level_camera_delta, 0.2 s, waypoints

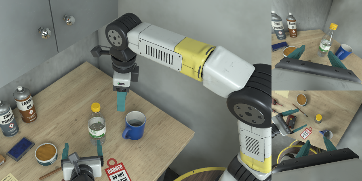R -1 698 606, 0 100 0, 7 0 100, 56. L -128 865 535, -13 42 90, 99 0 15, 96. Camera 997, 4 73 68, 100 -6 0

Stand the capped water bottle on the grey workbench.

done
